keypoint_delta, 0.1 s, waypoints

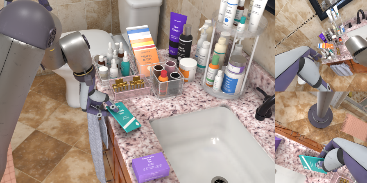R -64 661 726, 77 62 11, -62 78 -9, 1, tips 17 42 137, 23 59 138, 5 59 138, -11 31 88. L -306 375 829, 0 100 0, -72 0 -69, 106, tips 17 12 136, 28 -115 137, 6 -116 138, -18 -116 134. Camera 722, 1 62 78, 100 -2 0

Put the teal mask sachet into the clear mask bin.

R501499500495505500501498500t501512496i499494497m500497497r500499495 L500500500
